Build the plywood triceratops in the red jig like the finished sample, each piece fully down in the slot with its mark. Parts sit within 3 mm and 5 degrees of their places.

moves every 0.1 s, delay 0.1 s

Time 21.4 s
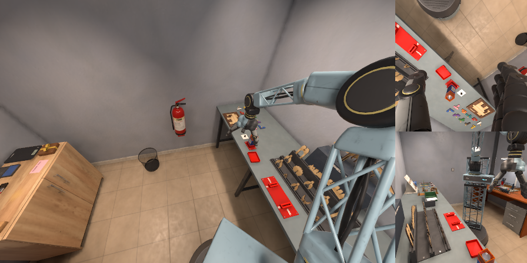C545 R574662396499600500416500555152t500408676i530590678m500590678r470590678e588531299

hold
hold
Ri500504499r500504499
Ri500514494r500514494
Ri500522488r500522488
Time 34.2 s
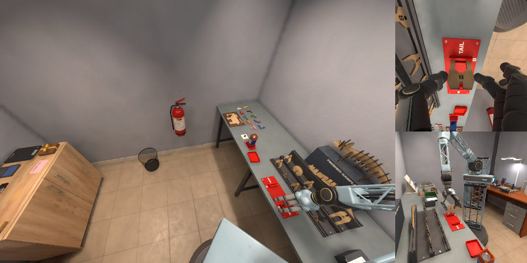C545 R648721317491597523403496478059t500457675i530595676m500540678r470595676e651547257

Rt500488500i500517491m500512500r500519489
Rt500493500i500516490m500508500r500516490
Ri500514490m500503500r500514490
Ri500511491r500511491
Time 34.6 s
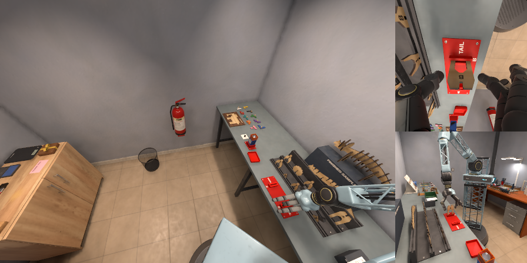C545 R648721317491597523403496478081t500447675i530614665m500551678r470615665e651547257

R500499500m500499500
R500492500500501500500i500504496
R500482500500503500500i500502498r500502498
R500470500500510500500
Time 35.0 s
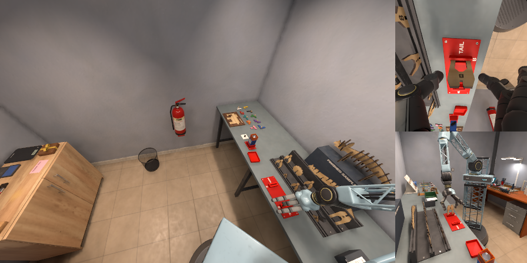C545 R648720317491597523402496478081t500447675i530623658m500551678r470623658e651547256

R501463499499518501500
R512460496498524501500
R524462492498527502500
R536469488498529502500
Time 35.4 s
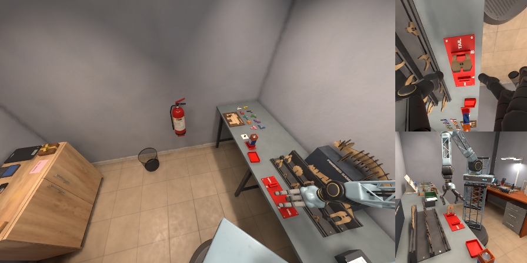C545 R650706316496597523400496501081t500447675i530624657m500551678r470624657e642536250

R543478485498529502500
R546486485498529501500
R548491484498529501500
R549495483498529501500
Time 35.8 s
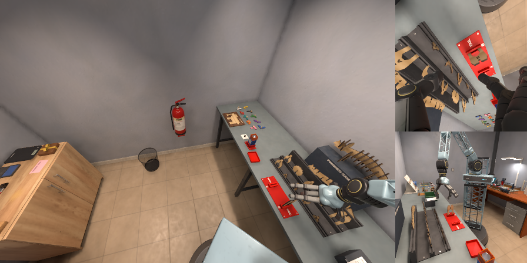C545 R666696311502598520409494541081t500447675i530624657m500551678r470624657e636530243

R549498483498529501500
R549500483498529501500
R549501484497529500500
R548504483497528500500
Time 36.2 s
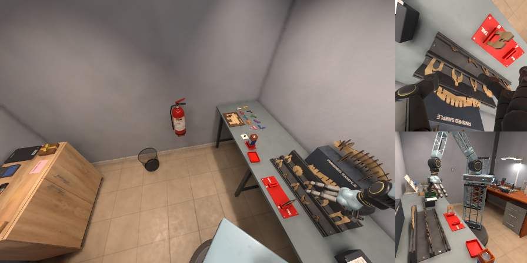C545 R686695304507598516433493574081t500447675i530624657m500551678r470624657e638531245

R546509484497528500500
R539515486498525500500
R529519491498520500500
R516519495499513500500
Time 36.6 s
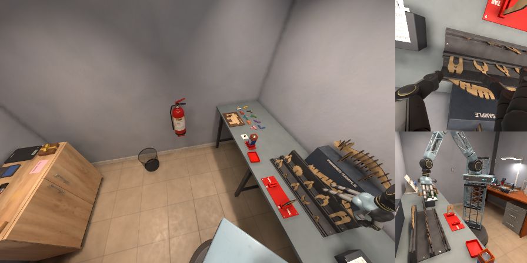C545 R704699297510599509467495594081t500447675i530624657m500551678r470624657e642537251

R506516498
R501509499
hold
hold
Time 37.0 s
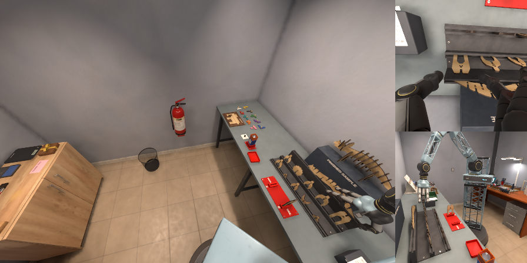C545 R709705296511599507479496598081t500447675i530624657m500551678r470624657e646541255

hold
hold
R500508501t500504500m500497500
R500516502t500505500m500495500
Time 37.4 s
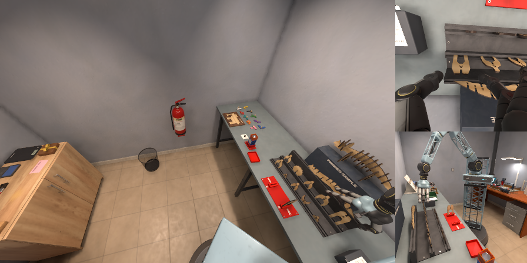C545 R709705296511599507478496597080t500447675i530624657m500551678r470624657e646541255

R500522502m500495500
R500521501t500505500m500495500
R499517500t500505500m500495500
R499512500t500505500m500495500
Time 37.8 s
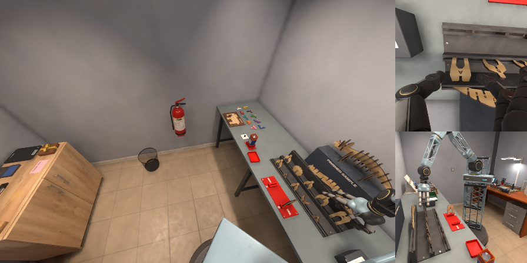C545 R709713297511599507478496598070t500452676i530624657m500545678r470624657e650546258

R500508500t500505500m500495500
R500504501t500505500m500495500
R500502500t500505500m500495500
Rt500505500m500495500
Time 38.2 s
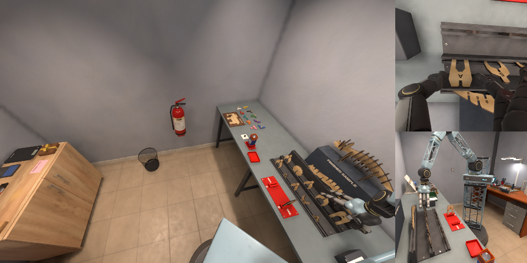C545 R709716297511599507478496597059t500457676i530624657m500539678r470624657e651549259

Rt500505500m500495500
Rt500505500m500495500
Rt500505500m500495500
Rm500494499
Rt500514496i500496504m500477493r500494505
